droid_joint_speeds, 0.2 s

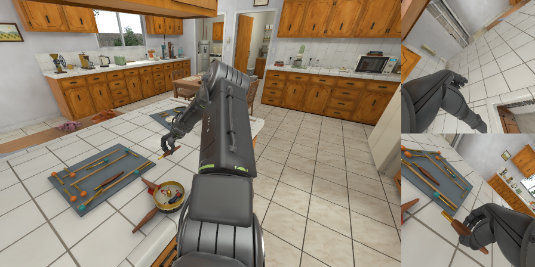R joints -7 121 -52 85 13 14 117, 358 -675 109, 0 0 -100, 91 -41 1, 18, tips 13 25 104, 20 55 105, 5 55 105, -8 33 49, -17 32 46. L joints -2 119 25 105 108 -68 27, 467 362 388, 0 0 -100, -100 0 0, 81, tips 13 10 103, 18 -89 104, 3 -90 105, -11 -90 102, -24 -88 86. Torso joints 796. Base. Head -77 30. Camera 75 -85 572, 19 -85 -50, -98 -22 0

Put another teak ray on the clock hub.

[-0.01, 0.01, 0.01, 0.01, 0.00, -0.01, 0.01, 0.96, 0.000, 0.000, 0.000, 0.000, 0.000, 0.000, 0.000, 0.000, 0.000, 0.000, 0.000, 0.000, 0.000, 0.000, 0.000, -0.02, 0.00, 0.00, -0.02, 0.00, 0.01, -0.02, 0.00, 0.000, 0.000, 0.000, 0.000, 0.000, 0.000, 0.000, 0.000, 0.000, 0.000, 0.000, 0.000, 0.000, 0.000, 0.000, 0.000, 0.003, 0.003, -0.01, 0.00, 0.00]
